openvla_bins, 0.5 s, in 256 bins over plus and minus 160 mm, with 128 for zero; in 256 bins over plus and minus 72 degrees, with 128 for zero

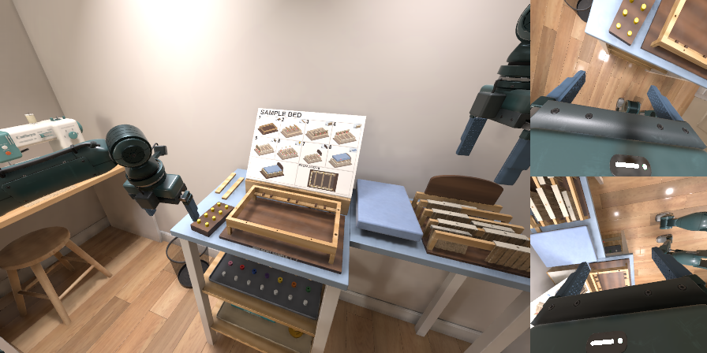R 388 -27 372, 0 88 48, -27 46 -84, 110. L -231 91 522, 6 70 71, 98 9 -17, 110. Base. Head 16 29. Camera 505, 0 -88 -48

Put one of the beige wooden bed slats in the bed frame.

128 128 128 128 128 128 255 128 128 128 128 128 128 255 228 186 121 128 128
